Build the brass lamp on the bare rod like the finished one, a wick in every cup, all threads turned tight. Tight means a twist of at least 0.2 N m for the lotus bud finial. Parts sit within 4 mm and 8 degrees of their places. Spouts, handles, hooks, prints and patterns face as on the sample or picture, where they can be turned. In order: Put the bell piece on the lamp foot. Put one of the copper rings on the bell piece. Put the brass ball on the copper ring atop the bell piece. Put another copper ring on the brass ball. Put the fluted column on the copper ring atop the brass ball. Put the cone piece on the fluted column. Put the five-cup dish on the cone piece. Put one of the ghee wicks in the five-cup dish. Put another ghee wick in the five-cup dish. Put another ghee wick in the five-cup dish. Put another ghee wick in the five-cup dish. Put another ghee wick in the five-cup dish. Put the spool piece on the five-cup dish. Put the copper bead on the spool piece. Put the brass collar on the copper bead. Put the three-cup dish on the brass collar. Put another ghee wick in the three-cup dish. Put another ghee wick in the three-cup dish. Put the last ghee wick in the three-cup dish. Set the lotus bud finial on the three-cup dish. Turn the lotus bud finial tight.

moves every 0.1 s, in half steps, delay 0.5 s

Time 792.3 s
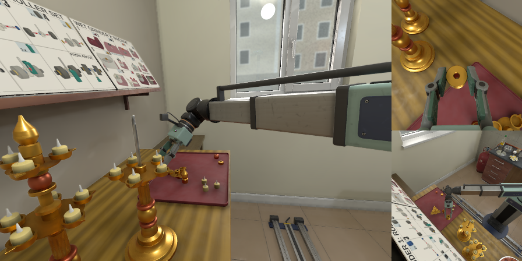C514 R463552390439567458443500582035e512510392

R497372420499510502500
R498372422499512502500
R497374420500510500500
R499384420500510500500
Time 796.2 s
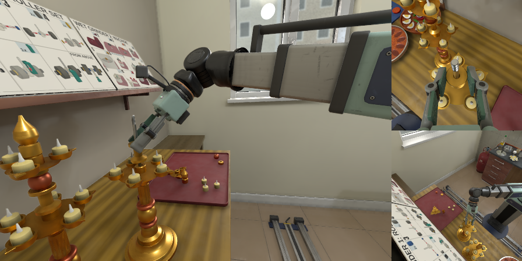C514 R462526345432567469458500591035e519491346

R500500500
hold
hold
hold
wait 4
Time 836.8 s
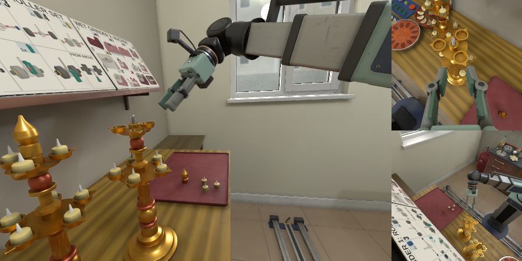C514 R482508360436567462449500586034e534478364

R547618573
R547618575
R547618575
R547618575500502498500
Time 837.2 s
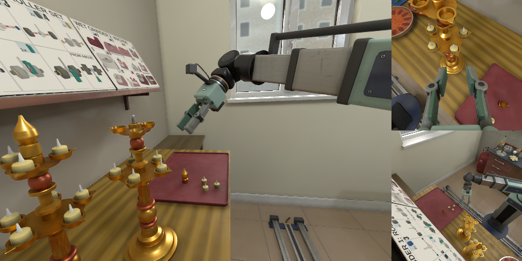C514 R490527373436567462449500586034e540494374

R547616575
R547612575
R547606575502502500500
R546592571
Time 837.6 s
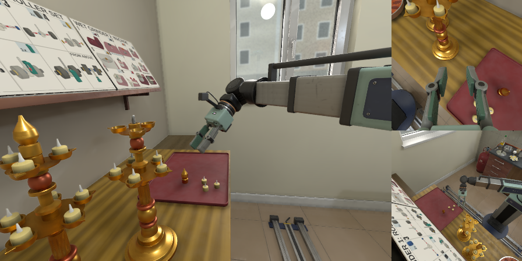C514 R498546385436567462449500586034e546510385

R542574562
R530552546
R520534530
hold
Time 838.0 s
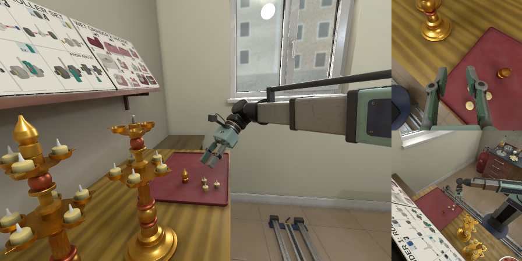C514 R505565397435567462450501587034e552525397

R504508507
hold
hold
R500500500
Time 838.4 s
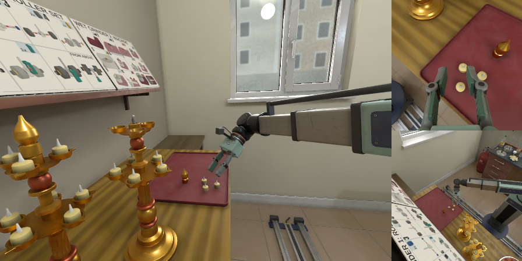C514 R511576407435567463451500587034e556534405

hold
R500504500
R500512500
R500526500
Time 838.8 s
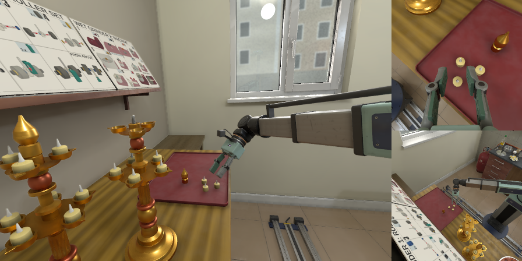C514 R512578408435567463451500587034e557535406

R500540500
R500546500
R500544500
R502536500
R502524500
R500514502
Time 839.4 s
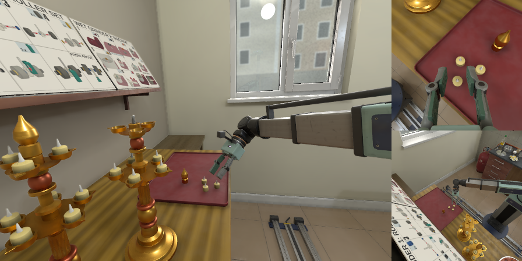C514 R512580408435567463451500587034e557538406

hold
hold
R500502500500500500486
hold
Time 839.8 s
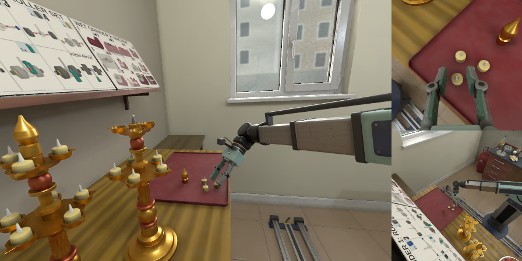C514 R512587408435567463451500587034e557543406

hold
hold
hold
hold
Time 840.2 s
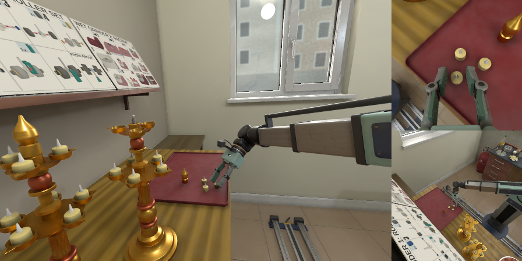C514 R512588408435567463451500587034e557544406

hold
hold
R500492500
R498480499
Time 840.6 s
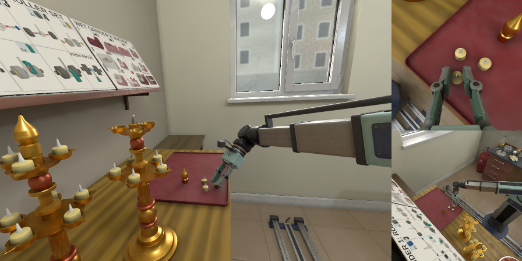C514 R512589408435567463451500587021e557544406

R492458492
R481436482
R468414469
R454400456
R444390446
R438384441
R436384439
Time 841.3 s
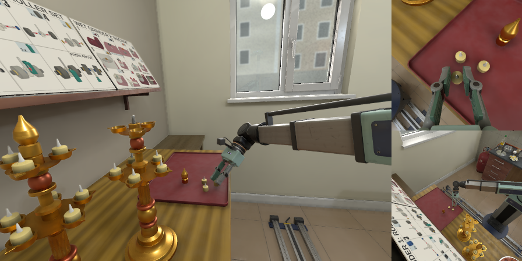C514 R511583407435567463451500587021e556540405

R436384441
R436386441
R436386441
R436388441
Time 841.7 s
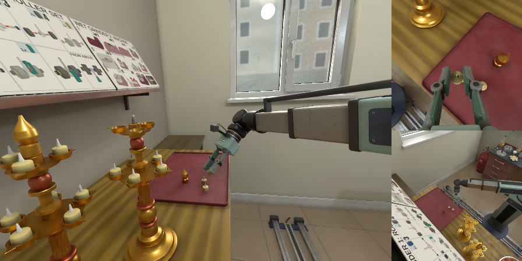C514 R503566399436567463451500587021e549525397

R436388441
R438388441
R438386441
R438386441
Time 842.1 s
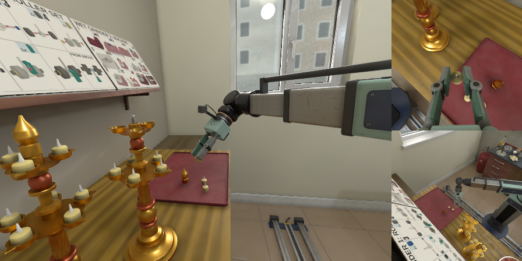C514 R493547390436567464451500587021e541509388

R438386441
R438388439
R440394432
R450414422
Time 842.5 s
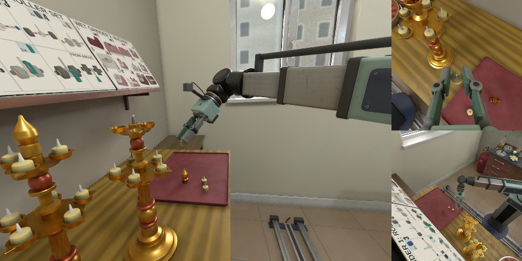C514 R483529380436567464451500587021e532493380

R462440410
R476474411
R488500425
R494516450
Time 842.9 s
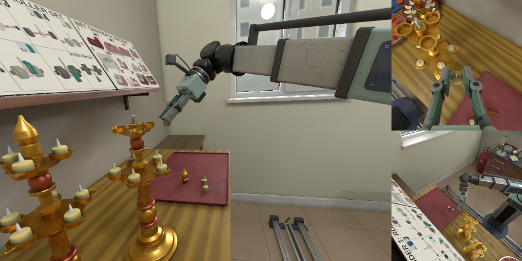C514 R473511370436567464451500587021e524478371

R498518474
R500514490
hold
hold
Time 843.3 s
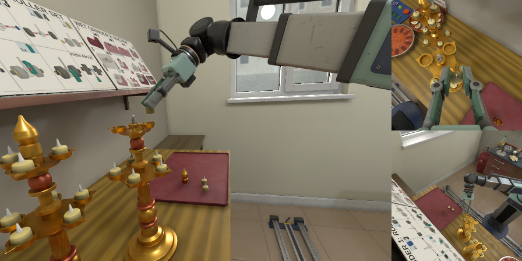C514 R468504356435567464451500587021e520472359

hold
hold
R500504500
R500508500
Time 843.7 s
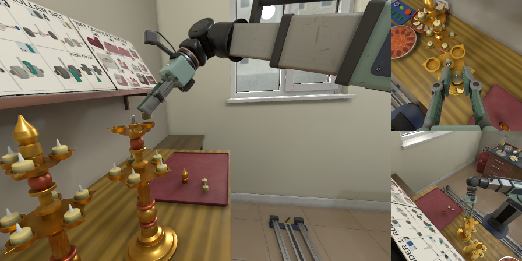C514 R467506353435567463451500587021e521474356

R500516500
R500520500
R500518500
R500512500500500500509
R500508500
hold
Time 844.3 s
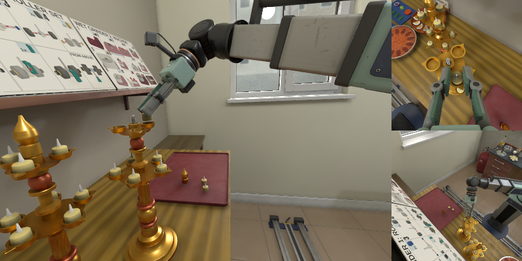C514 R467507353435567463451500587021e521476356

hold
hold
hold
R505492503
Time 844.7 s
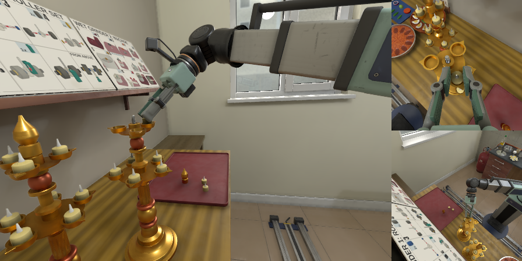C514 R467510353435567463451500587021e521478356

R512484507500500500503
R525480517
R533484527
R539514540
R541548552
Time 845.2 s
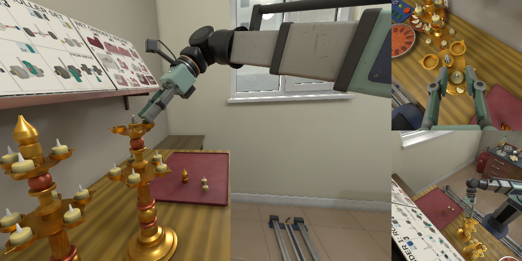C514 R467510353435567463451500587031e521478356

R542584562
R543604568
R544616572
R545620574
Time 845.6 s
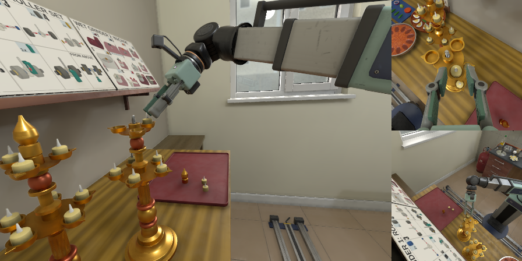C514 R472508357435567463451500587034e525476359

R545620574
R545620574
R545620574
R545622574
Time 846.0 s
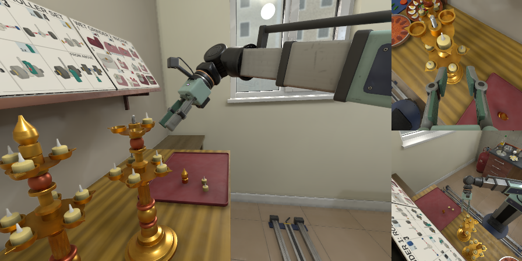C514 R479523367435566463451500587034e530489368

R545622574
R545620574
R543614574
R542608572
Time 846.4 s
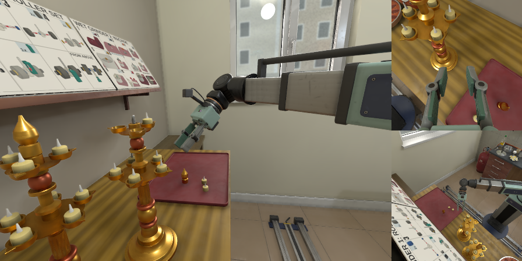C514 R486543379435566463450500587034e536505379

R542592570
R540576564
R530554548
R520536530
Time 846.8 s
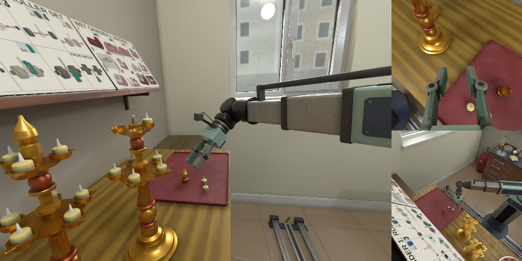C514 R493562391435566463451500587034e541522390

R510520514
hold
hold
hold
